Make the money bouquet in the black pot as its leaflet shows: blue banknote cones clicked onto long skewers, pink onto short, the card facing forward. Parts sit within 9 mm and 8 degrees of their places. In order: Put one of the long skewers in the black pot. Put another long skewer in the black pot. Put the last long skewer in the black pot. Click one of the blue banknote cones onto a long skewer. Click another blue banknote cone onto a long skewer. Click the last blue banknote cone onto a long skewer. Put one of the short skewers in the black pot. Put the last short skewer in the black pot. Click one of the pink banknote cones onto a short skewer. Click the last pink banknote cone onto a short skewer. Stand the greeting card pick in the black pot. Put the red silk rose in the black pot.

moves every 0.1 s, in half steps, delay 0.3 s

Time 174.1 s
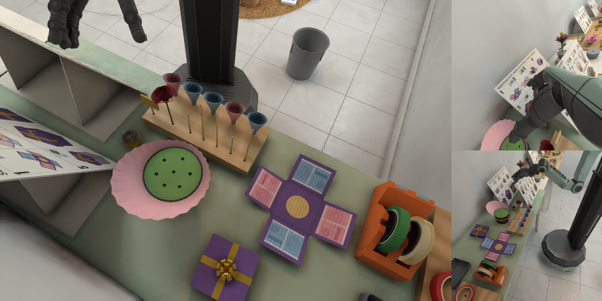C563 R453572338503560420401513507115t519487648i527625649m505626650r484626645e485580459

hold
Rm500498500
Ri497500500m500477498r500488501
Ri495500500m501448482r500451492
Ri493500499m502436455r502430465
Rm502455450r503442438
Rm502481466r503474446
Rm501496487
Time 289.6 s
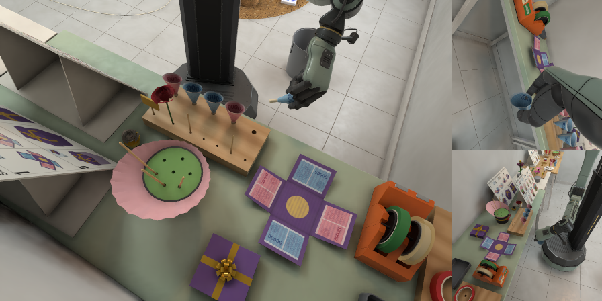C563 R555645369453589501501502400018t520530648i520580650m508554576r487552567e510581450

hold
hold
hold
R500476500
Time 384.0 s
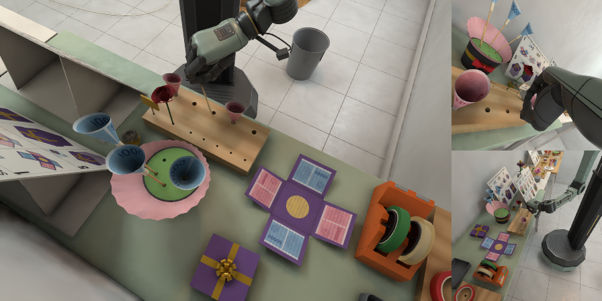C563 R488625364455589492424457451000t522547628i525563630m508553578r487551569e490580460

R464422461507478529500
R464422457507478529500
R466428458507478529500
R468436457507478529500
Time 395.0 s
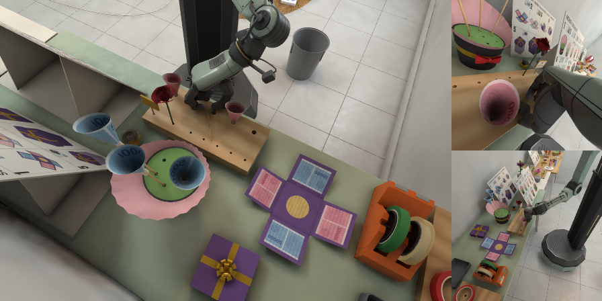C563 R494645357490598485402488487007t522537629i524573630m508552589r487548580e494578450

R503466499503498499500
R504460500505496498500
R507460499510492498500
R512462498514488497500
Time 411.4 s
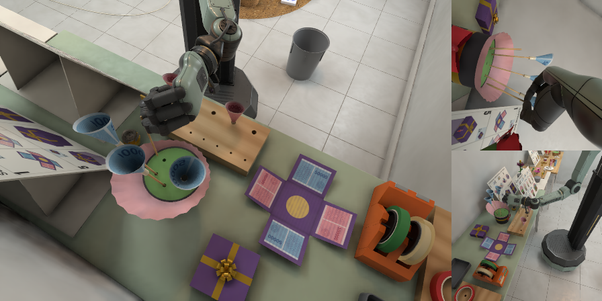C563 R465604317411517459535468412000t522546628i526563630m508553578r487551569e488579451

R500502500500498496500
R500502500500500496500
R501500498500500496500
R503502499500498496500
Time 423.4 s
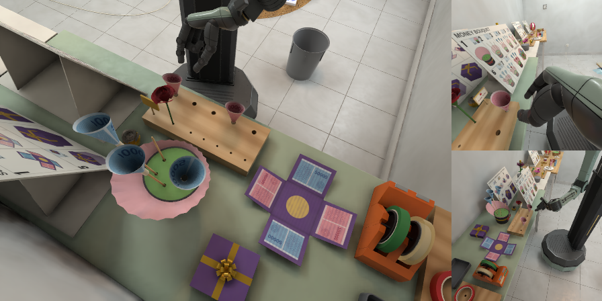C563 R482629384463576447418500557018t520530648i520582650m508552590r487548580e484580471

R490514483501500498500
R481526468
R477526462
R478522465
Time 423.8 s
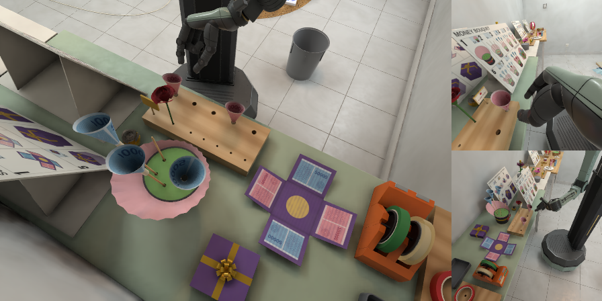C563 R481629383463576447418500557018t520530648i520582650m508552590r487548580e484580471

R480516466
R479510467
R479508472
R483506478
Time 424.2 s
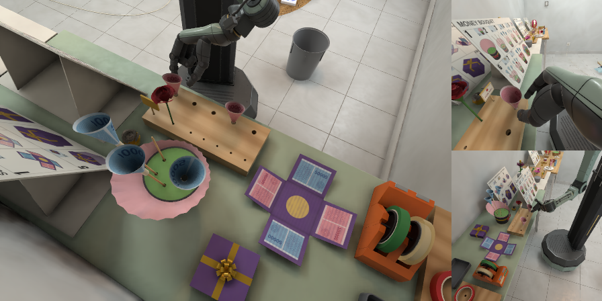C563 R477635375464577447418500557018t520530648i520582650m508552590r487548580e486580466

R492502488
R497500497
hold
Rt500501500i500498500
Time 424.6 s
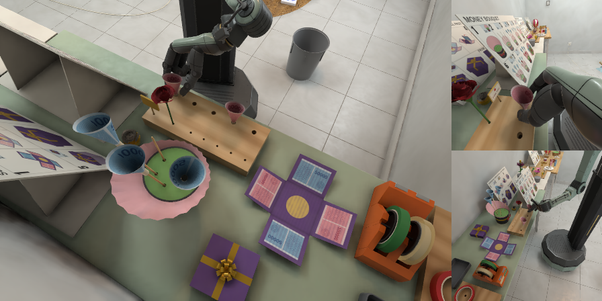C563 R473637369464577447418500557018t520530648i520582650m508552590r487548580e488580462

Rt500504500i501494500
hold
Rt499504500i500494500
Rt500504500i500494500
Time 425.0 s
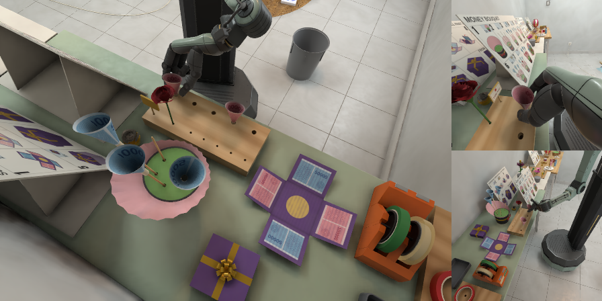C563 R472637369464577447418500557017t520530648i520581650m508552590r487548580e488580462

Rt500501500i500497499
Rt501504499i501495498m500500497r500500497
Rm500499496r500500496
Rt501507499i501494499
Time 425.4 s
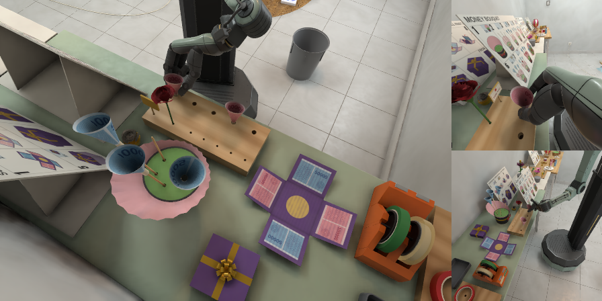C563 R472637369464577447418500557011t519534649i521575651m508552590r487548580e488580462

Rm500500496r500500497
Rm500500496r500500497
Rm500500496r500500497
Rm500500496r500501497
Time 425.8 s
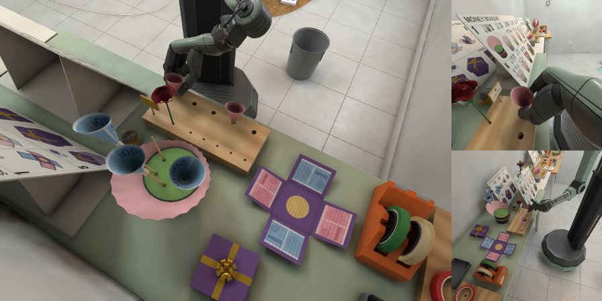C563 R472637369464577447418500557009t520535649i521574650m508551586r487548576e488580462

R500498500i501494498r500501497
R502484501t501506498i501493498m500501497
R503470503r500501498
R510470513t501507498m500501498
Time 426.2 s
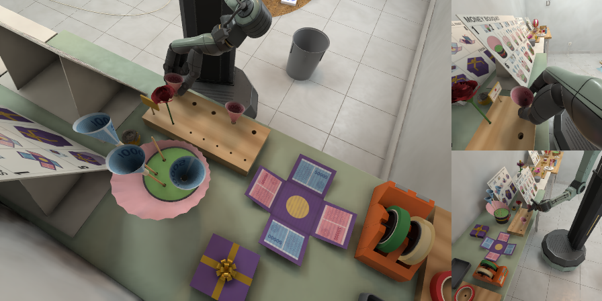C563 R472637369464577447418500557009t520535649i521574650m508552581r487549572e488580462

R515476521r500501498
R514472523500498500500m500501498r500501498
R508462516
R499450502501498503500
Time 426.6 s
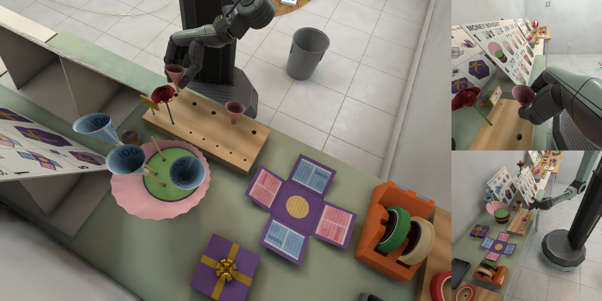C563 R474631371464577447418501557007t520536648i522573650m508553578r487550570e487580464

R488438487502496505500t501506499
R483424469501496507500
R483414458501496507500
R489414448501494509500
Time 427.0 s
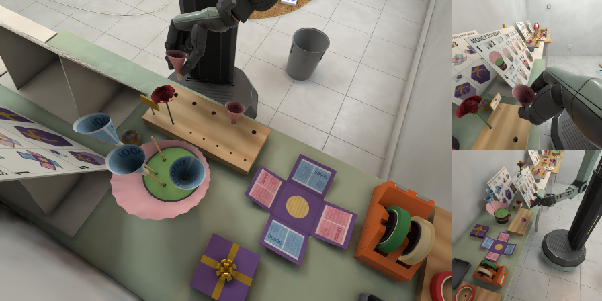C563 R475621373464577447417499555008t520536648i522573650m508554576r487551568e486580467

R497418438500492511500
R510430433502490512500
R523444427502490512500
R537460420502490512500
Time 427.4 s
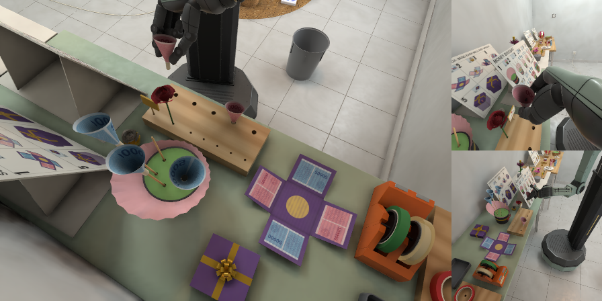C563 R472603363463576446414494551008t520537648i522573650m508554576r487551568e488580461

R548474416500490511500
R556488413500490511500
R557498413502488512500
R554508412502488512500
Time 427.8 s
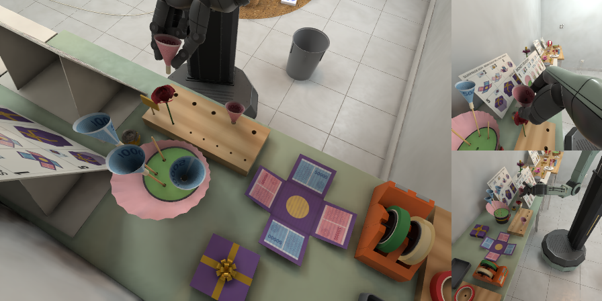C563 R478591346461573445411486544008t520537648i522573650m508554576r487551568e495577446

R548518414501488509500
R543526422501488509500
R535530430501490507500
R527528444502492505500
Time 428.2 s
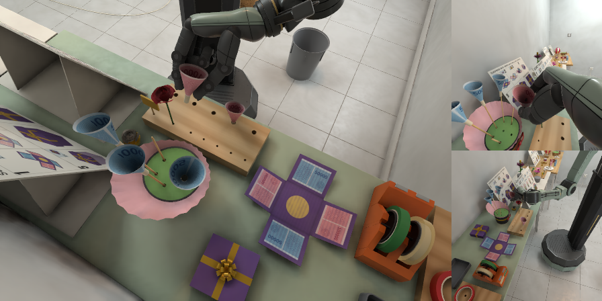C563 R490592327458570443410477537008t520537648i522573650m508554576r487551568e504571430

R518524462500494504500
R508516482
hold
R500500500501498498500
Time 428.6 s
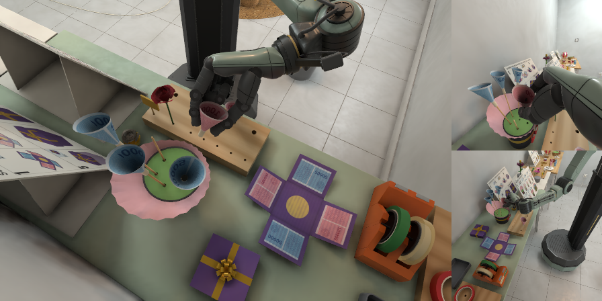C563 R497597312457569441410471532008t520537648i522573650m508554576r487551568e511562417

R500500500501498498500
hold
hold
R499504491505502498500
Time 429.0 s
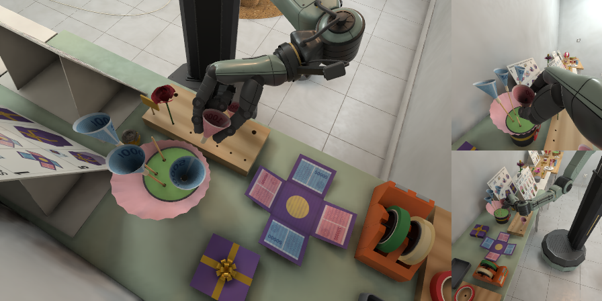C563 R498599311458568441409470530008t520537648i522573650m508554576r487551568e512560415

R498510480510504498500
R499514467512504498500
R500518463510502498500
R498516473
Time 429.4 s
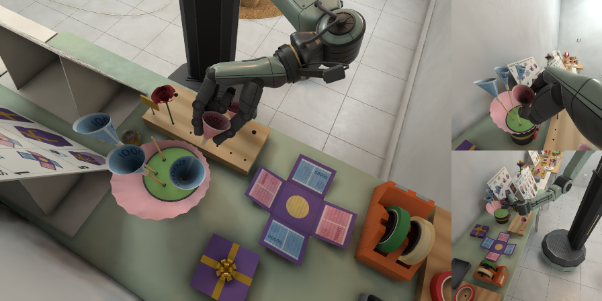C563 R498599310458570443409471531008t520537648i522573650m508554576r487551568e512559414

R497516486
R495514496501500498500
R494514500
R494518500
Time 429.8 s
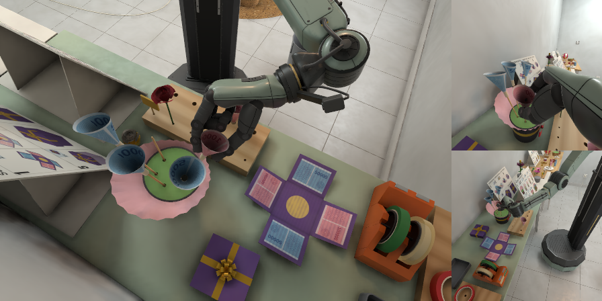C563 R498604303458574447410470530008t520537648i522573650m508554576r487551568e515550403

R496520500t500504499i501495499m500500499
R497512501
hold
Rt500502500
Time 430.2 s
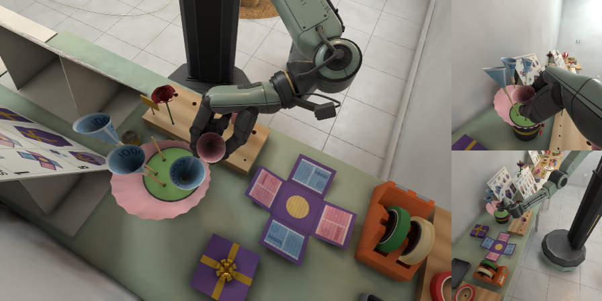C563 R496607303458574447409470530000t521542647i522568649m508554576r487551568e515548401

R500500500
Rt500503500i500498500
Ri500497499
R504488500t500503499i500496499
R509472499t500504499
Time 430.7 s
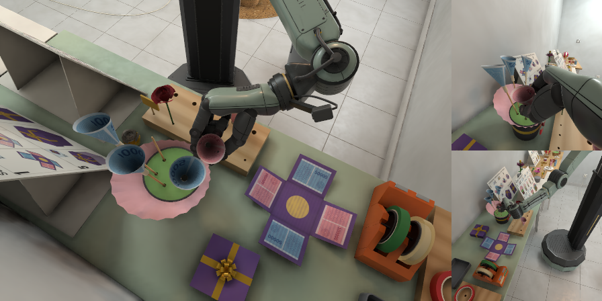C563 R496608303458574447409470530000t520542647i523567649m508554575r487551568e515548401

R509466499497498501500
R509466499493494501500
R510466498489490500500
R510466498487486501500
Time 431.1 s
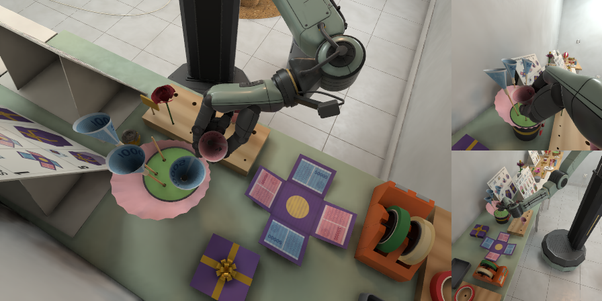C563 R497604303458574447409470530000t520543647i522567649m508554575r487551568e516549402

R508466497480480502500
R506470496475476503500
R500482494475474503500
R497494492473474502500
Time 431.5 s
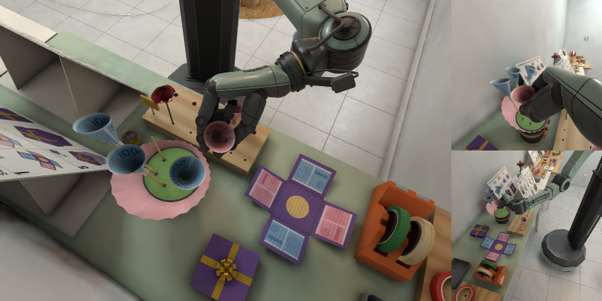C563 R500596302463569437407473524000t520543647i522567649m508554575r487551568e513556409

R492510492473474502500
R488524493475476503500
R487530495477480503500
R489530495482484501500
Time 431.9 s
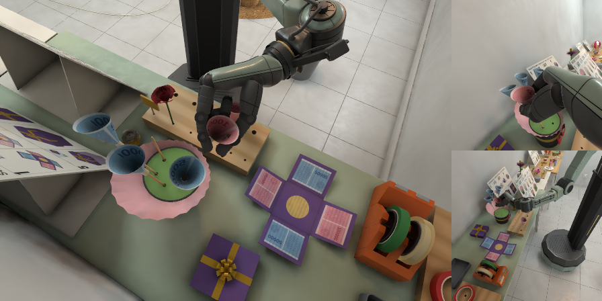C563 R500593299477555420404475511000t520543647i522567649m508554575r487551568e508565421

R489530495489488500500
R490526498493492501500
R491526501496496500500
R493522501
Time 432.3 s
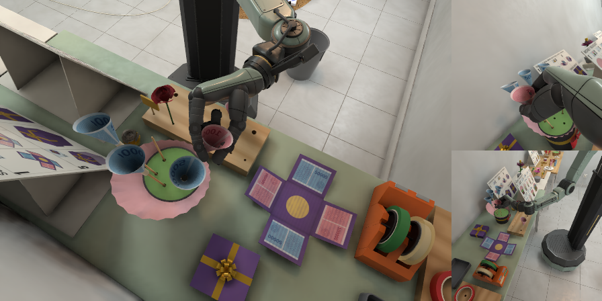C563 R498598298488542410403474501000t520543647i522567649m508554575r487551568e502570428

R496512500
hold
hold
R499504502
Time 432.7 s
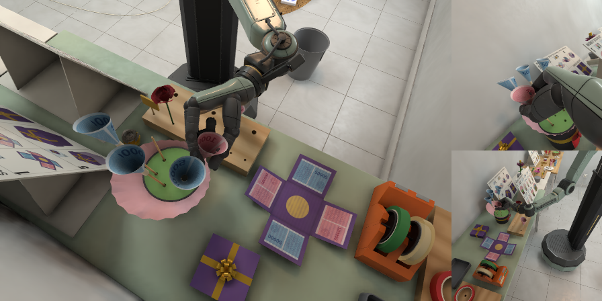C563 R497603297490540409403474499000t520543647i522567649m508554575r487551568e501571429

R499506502t501503499
R497508501
R497506501
R497506501
R497508501
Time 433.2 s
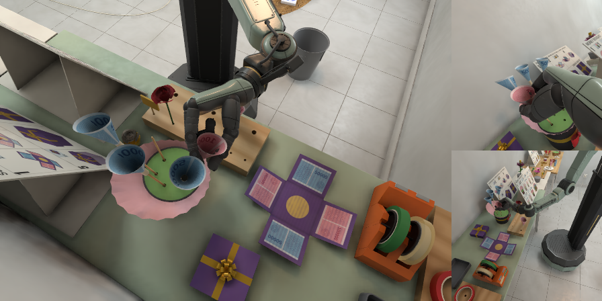C563 R497604298490540409403474499000t520543647i522567649m508554575r487551568e501571429

R497506501
R497506501
hold
hold
